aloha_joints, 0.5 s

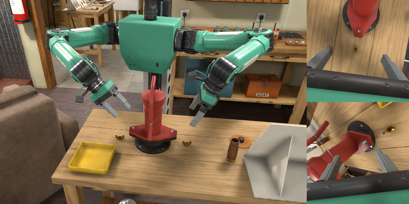R joints 99 15 -98 67 -47 58 50, 694 86 148, -6 68 -73, -17 -73 -66, 78. L joints 117 58 -117 86 -55 74 121, 641 362 152, 8 -41 -91, -98 -18 0, 110. Torso joints 519. Base. Camera 1452 444 677, -83 -25 -51, -29 96 1
[2.048, 1.018, -2.044, 1.507, -0.961, 1.285, 2.116, 1.00, 1.722, 0.261, -1.718, 1.175, -0.812, 1.019, 0.866, 0.71, 0.519, 0.000, 0.000, 0.000]

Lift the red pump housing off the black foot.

[2.065, 1.012, -2.067, 1.505, -0.949, 1.280, 2.111, 1.00, 1.456, 0.302, -1.363, 1.201, -0.830, 0.968, -0.149, 0.88, 0.519, 0.000, 0.000, 0.000]
